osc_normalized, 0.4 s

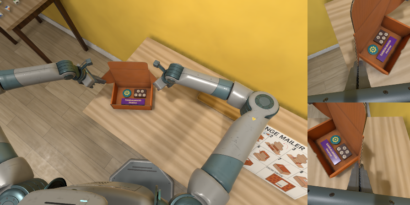R 648 -120 162, 29 31 -90, 73 -68 0, 2. L 645 198 162, 29 -30 -91, -72 -69 0, 2. Base. Camera 182 -162 1042, 37 6 -93, 7 -100 -4

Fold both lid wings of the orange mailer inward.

[-0.101, 0.162, 0.001, -0.008, 0.001, -0.753, 1.00, -0.100, -0.167, 0.000, -0.003, -0.014, 0.751, 1.00, 0.000, 0.000, 0.000]
